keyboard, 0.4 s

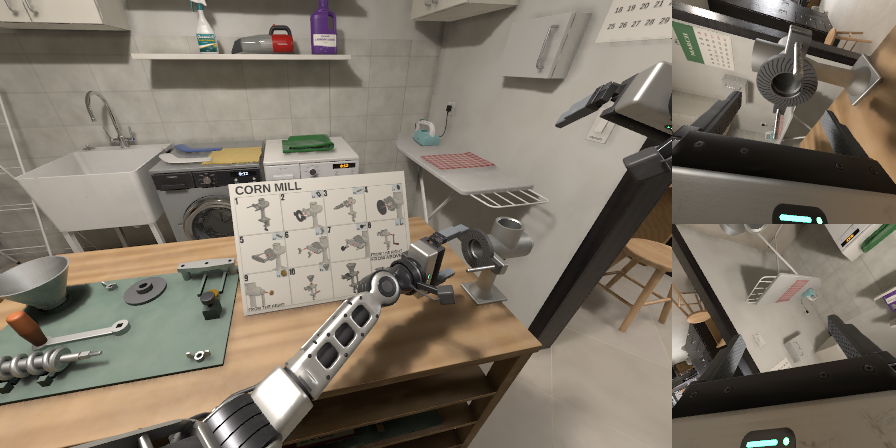R 396 90 385, 21 47 86, -86 -33 39, 110. L 254 345 437, 86 0 52, 0 100 0, 106. Base. Head 14 32. Camera 1354, 0 53 85, 100 0 0

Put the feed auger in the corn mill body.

L> a5 s1
